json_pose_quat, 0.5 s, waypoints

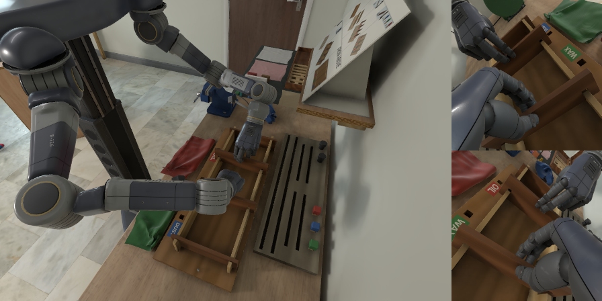R 514 -168 112, 0 8 -100, -2 100 8, 3, tips 15 37 124, 25 55 126, 7 56 125, -10 43 56, -22 42 51. L 515 0 110, -2 -8 -100, 6 100 -8, 3, tips 17 -38 124, 25 -57 125, 9 -56 125, -10 -43 56, -22 -42 51. Base. Camera 642 -518 720, -23 64 -74, 94 35 1
{"right": {"position": [0.514, -0.168, 0.112], "rotation": [0.000, -0.008, 0.999, 0.038], "gripper": 0.003, "thumb": [0.015, 0.037, 0.124], "index": [0.025, 0.055, 0.126], "middle": [0.007, 0.056, 0.125], "ring": [-0.010, 0.043, 0.056], "little": [-0.022, 0.042, 0.051]}, "left": {"position": [0.515, 0.000, 0.110], "rotation": [0.007, -0.028, -0.999, 0.038], "gripper": 0.003, "thumb": [0.017, -0.038, 0.124], "index": [0.025, -0.057, 0.125], "middle": [0.009, -0.056, 0.125], "ring": [-0.010, -0.043, 0.056], "little": [-0.022, -0.042, 0.051]}, "base": [0.000, 0.000, 0.000]}

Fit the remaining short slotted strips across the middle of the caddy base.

{"right": {"position": [0.514, -0.168, 0.110], "rotation": [0.000, 0.008, 0.999, 0.038], "gripper": 0.000, "thumb": [0.018, 0.064, 0.113], "index": [0.022, 0.043, 0.121], "middle": [0.005, 0.044, 0.118], "little": [-0.021, 0.041, 0.051]}, "left": {"position": [0.515, 0.000, 0.108], "gripper": 0.000, "thumb": [0.019, -0.067, 0.111], "index": [0.022, -0.046, 0.121], "middle": [0.005, -0.042, 0.117], "little": [-0.021, -0.041, 0.051]}}
